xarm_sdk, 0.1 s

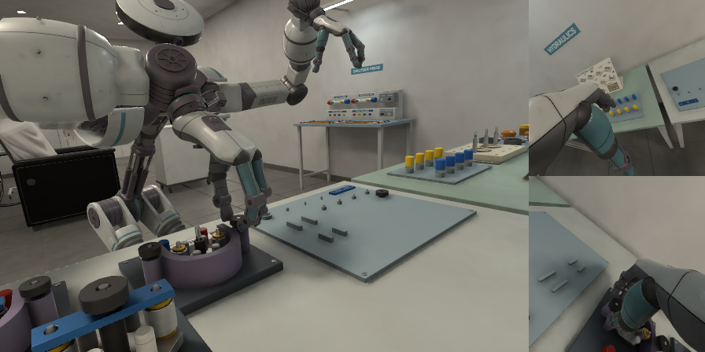R 631 -310 72, 1 0 -100, 98 -20 1, 35, tips 22 30 154, 34 85 155, 9 86 154. L 539 380 347, 0 0 -100, -100 0 0, 119, tips 22 14 152, 30 -130 154, 6 -130 154. Camera 941 -677 241, -55 80 -23, 83 55 -7
right.set_servo_cartesian([631.0, -309.9, 71.9, 179.5, 0.0, 78.4])
right.set_gripper_position(250)
right.move_thumb(21.8, 30.0, 153.7)
right.move_index(33.7, 85.2, 154.5)
right.move_middle(8.6, 85.6, 154.4)
left.set_servo_cartesian([539.0, 380.0, 347.1, -179.9, 0.1, -90.0])
left.set_gripper_position(850)
left.move_thumb(21.5, 13.6, 151.9)
left.move_index(29.9, -129.6, 153.6)
left.move_middle(5.8, -130.1, 154.5)

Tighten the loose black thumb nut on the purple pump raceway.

right.set_servo_cartesian([645.3, -302.9, 71.4, 179.6, 0.0, 78.4])
right.set_gripper_position(248)
right.move_thumb(21.8, 30.3, 153.6)
right.move_index(33.3, 84.7, 154.5)
right.move_middle(8.6, 85.5, 154.4)
left.set_servo_cartesian([539.1, 379.9, 347.1, -179.9, 0.1, -90.0])
